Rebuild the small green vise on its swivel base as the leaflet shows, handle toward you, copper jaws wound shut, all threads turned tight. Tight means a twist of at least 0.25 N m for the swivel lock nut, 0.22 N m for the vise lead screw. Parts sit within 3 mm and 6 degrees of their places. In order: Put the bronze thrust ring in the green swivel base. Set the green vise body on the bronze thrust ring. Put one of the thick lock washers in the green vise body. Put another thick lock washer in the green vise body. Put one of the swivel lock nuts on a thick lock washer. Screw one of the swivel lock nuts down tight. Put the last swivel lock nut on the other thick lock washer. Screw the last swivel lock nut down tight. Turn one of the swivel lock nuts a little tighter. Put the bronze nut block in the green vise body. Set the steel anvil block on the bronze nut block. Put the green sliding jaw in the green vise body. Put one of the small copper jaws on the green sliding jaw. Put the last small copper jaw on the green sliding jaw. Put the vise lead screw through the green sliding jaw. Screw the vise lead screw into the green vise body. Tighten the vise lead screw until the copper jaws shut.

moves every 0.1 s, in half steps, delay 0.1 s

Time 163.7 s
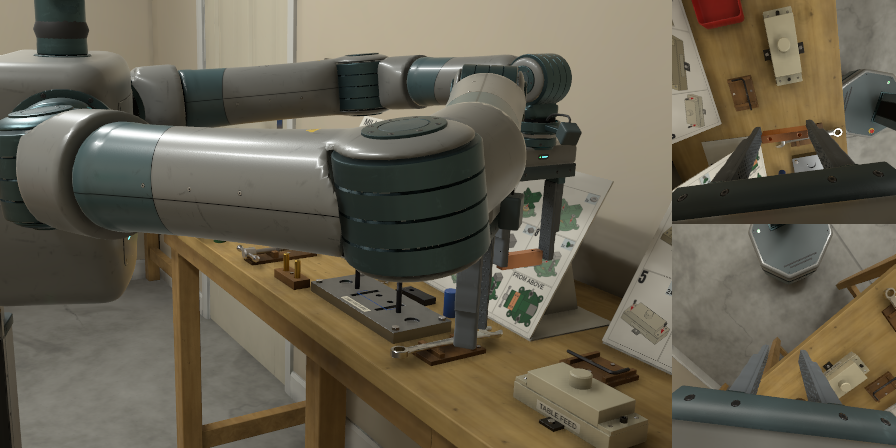C515 R543590467500600500534500594052e515530387 L573589541500600500412500453076e512530600

hold
hold
hold
hold
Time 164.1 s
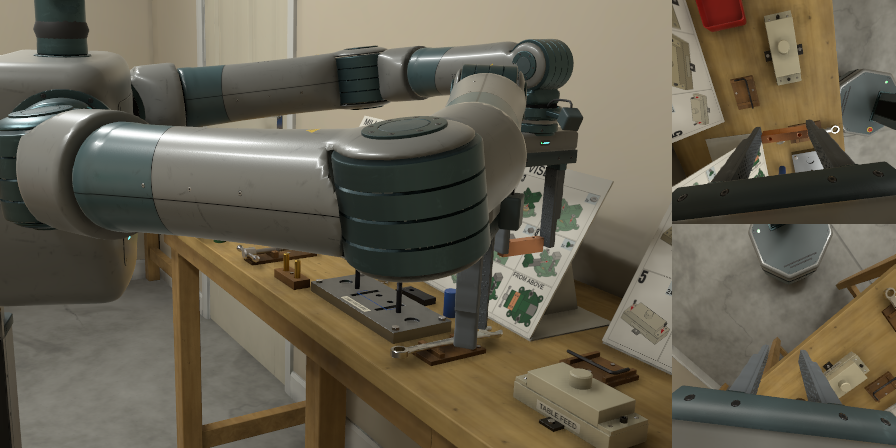C515 R543590467500600500534500594052e515530387 L573585542500600500412500453076e512527600

B500501500
B497506506
B490516515
B483527526
B477537536
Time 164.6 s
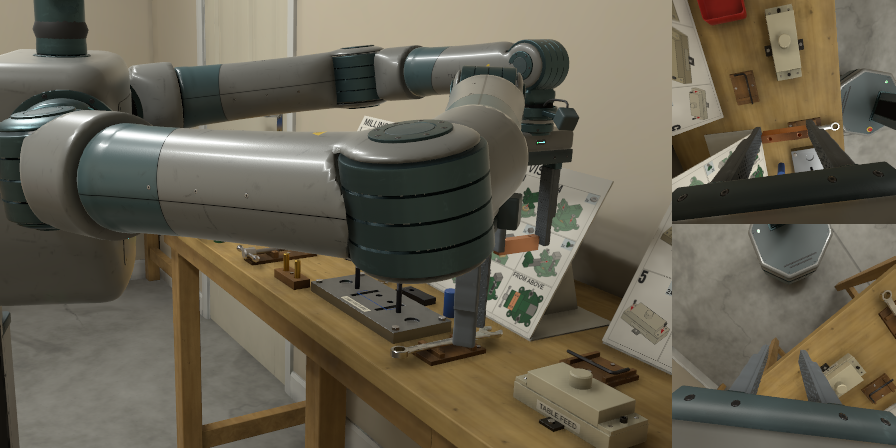C515 R542590472499600501533500595052e516530392 L571585546499600501412500452076e507527605

B472545544
L494496502498500499500 B468551549
B466553551
B466553551
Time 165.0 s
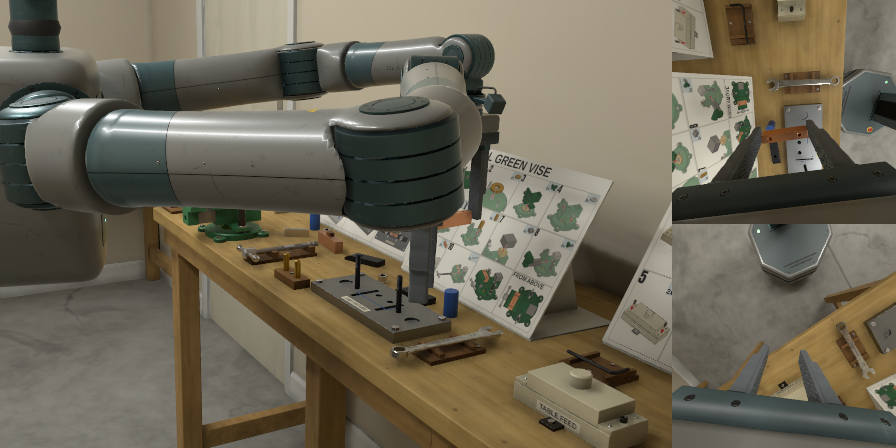C515 R532589502500600500522500597052e514530424 L553585579500600500418500442076e479527634

B468550549
B471545545
B476538538
B482529529
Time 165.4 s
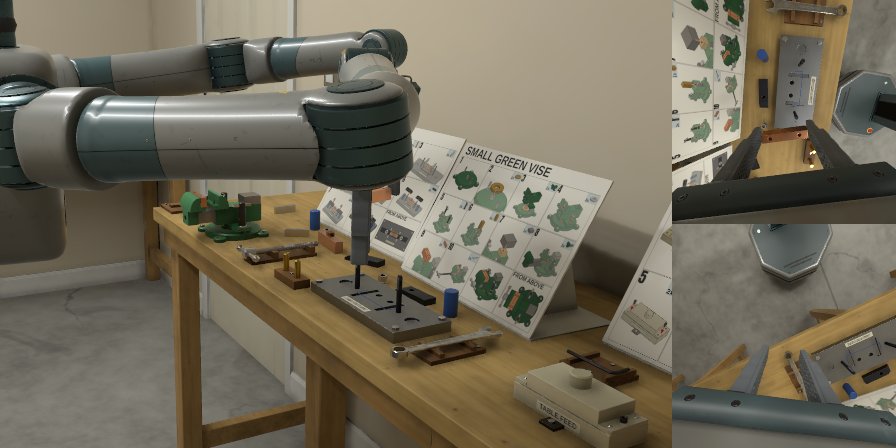C515 R510589543500600500506500600052e507530458 L518585623500600500429500430076e443528661

B489518518
B496507508
hold
hold
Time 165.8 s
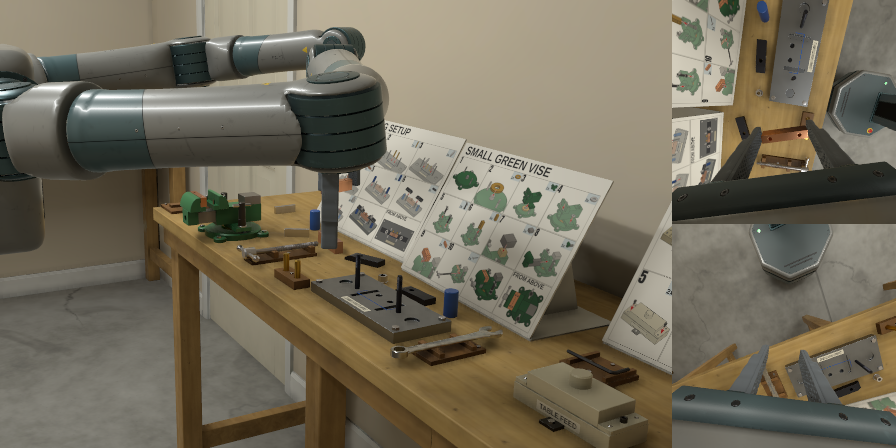C515 R501589558500600499500501600052e503530473 L504585638501600499433500426076e427528671

hold
L491494505
hold
hold
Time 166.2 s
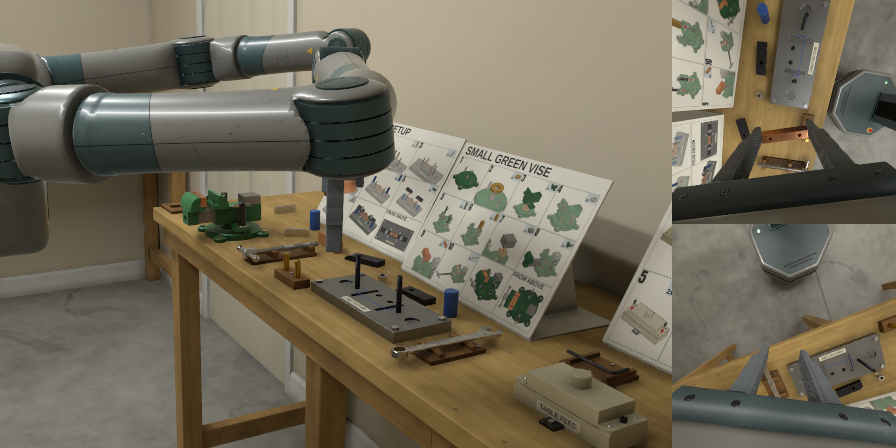C515 R502590557500600500500500600052e504530472 L505585637500600500433500426076e427528671

hold
hold
hold
hold
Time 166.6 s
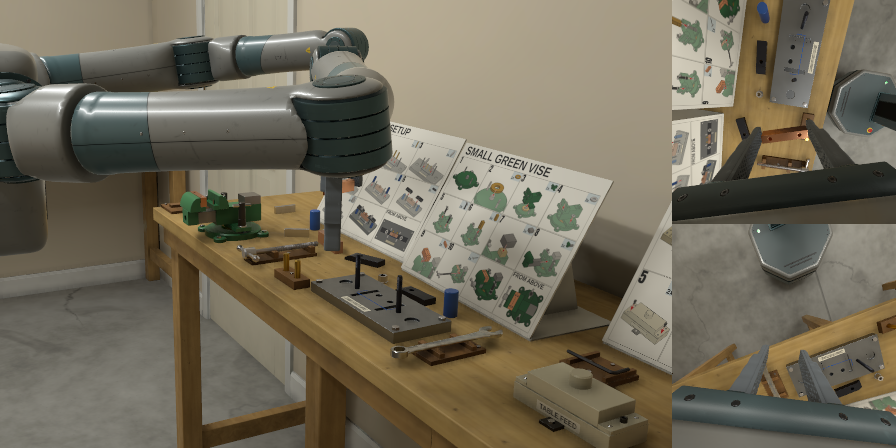C515 R502590557500600500500500600052e504530472 L505585637500600500433500426076e427528671

hold
hold
L494498502500502500500
L483500513500510500500
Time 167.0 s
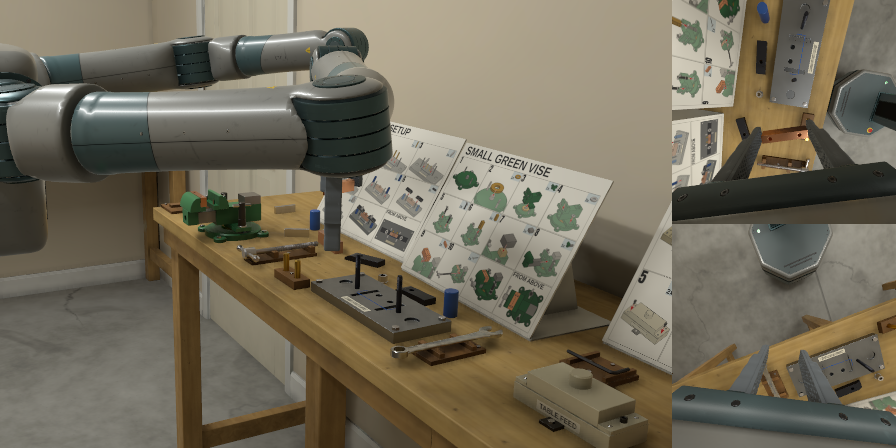C515 R502590557500600500500500600052e504530472 L505585637500600500433500426076e427528671

L467502529500520500500
L441506555500536500500
L418508576500550500500
L402512592498562501500
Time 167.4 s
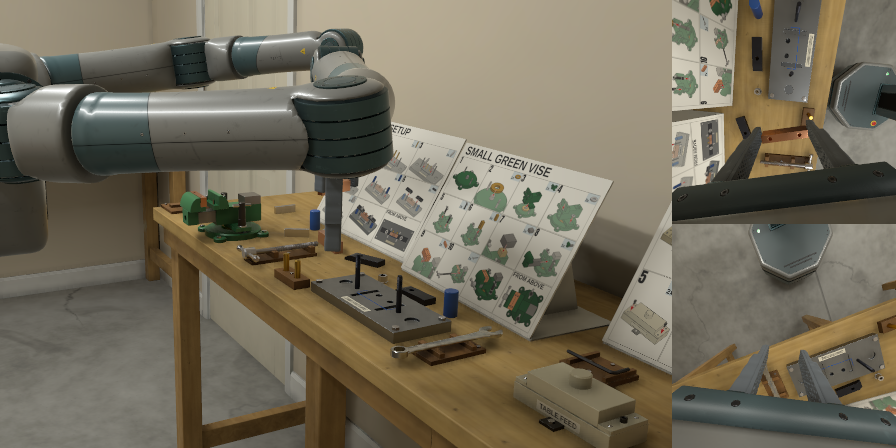C515 R502590557500600500500500600052e504530472 L501586641500600500426500432076e423528675

L394514600498568501500
L391514603499570502500
L391514603501570502500
L389514604501570502500
